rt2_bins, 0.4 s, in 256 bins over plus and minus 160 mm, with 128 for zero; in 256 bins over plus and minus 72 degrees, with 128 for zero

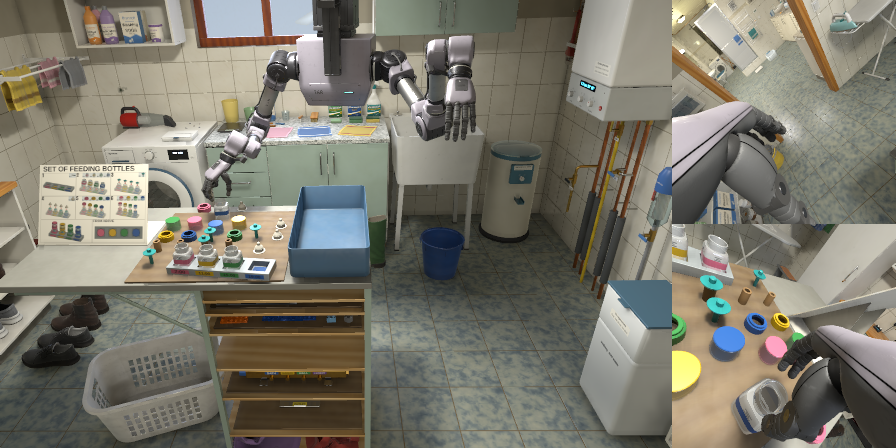R 332 -429 109, 0 0 -100, 71 -71 0, 55, tips 15 12 124, 24 82 126, 5 82 126, -11 40 66, -27 38 59. L 593 425 471, 0 0 -100, -100 0 0, 96, tips 15 12 123, 26 -105 124, 5 -106 125, -16 -106 122, -40 -102 103. Base. Camera 1891 352 851, -87 -17 -47, -18 98 -3

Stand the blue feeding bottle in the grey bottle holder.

0 128 128 118 128 128 128 108 128 128 128 128 128 128 128 128 128 128 128 128 128 128 128 128 128 128 128 128 128 0 128 128 128 128 128 128 128 128 128 128 128 128 128 128 128 128 128 128
